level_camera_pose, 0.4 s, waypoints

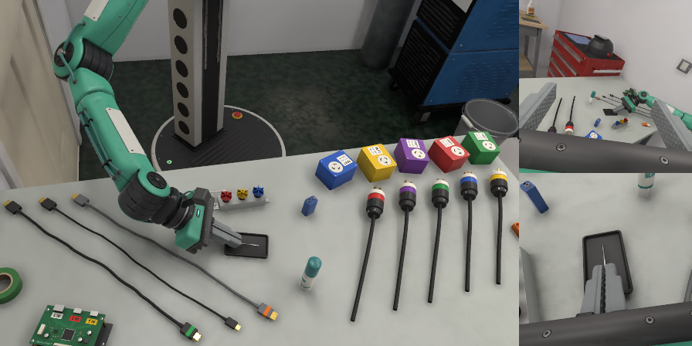R 27 724 452, 81 58 -3, -3 0 -100, 2. L 478 281 920, -42 7 -90, -90 -17 41, 110. Camera 745, 8 75 66, 99 -11 0
R507681363581558497497500400002 L620570480458507410410483541110

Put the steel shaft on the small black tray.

R507681363581558497497500400017
